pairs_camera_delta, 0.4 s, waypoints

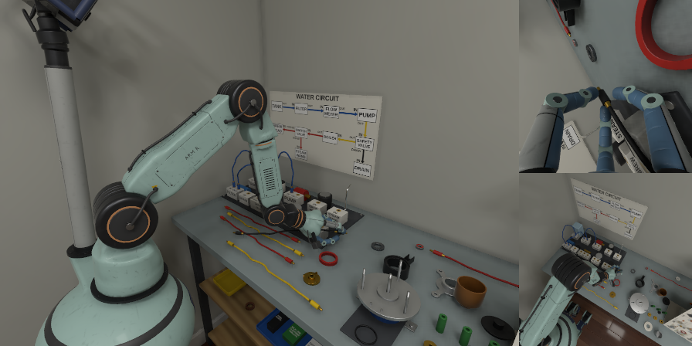R 266 199 920, 89 33 33, -43 33 84, 24, tips 0 -20 146, 17 10 146, -17 10 147. Base. Camera 590, -5 -93 -38

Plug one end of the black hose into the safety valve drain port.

position x=+1 y=+1 z=+1 rotation rx=+0.1 ry=+0.6 rz=-0.2 grip=-2 thumb thumb_x=+0 thumb_y=+3 thumb_z=+0 index index_x=-2 index_y=-1 index_z=+0 middle middle_x=+3 middle_y=-1 middle_z=+0
